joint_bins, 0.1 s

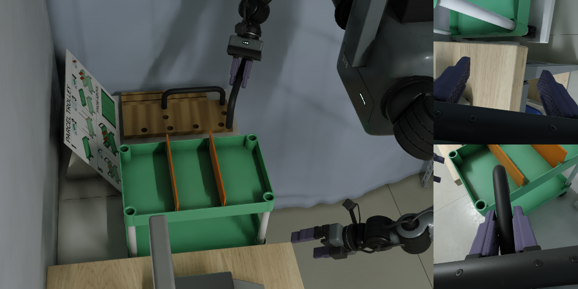R joints 59 101 -84 143 -27 9 -120, 313 -226 399, 30 69 -65, 92 -39 0, 23. L joints -65 -1 11 131 -33 -16 99, 190 190 186, 66 -36 -66, -69 8 -72, 94. Torso joints 588. Base. Camera 647 996 1519, -16 -66 -74, -98 17 6

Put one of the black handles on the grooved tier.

129 114 133 129 119 126 129 1 128 128 128 128 128 128 128 255 128 128 128 128
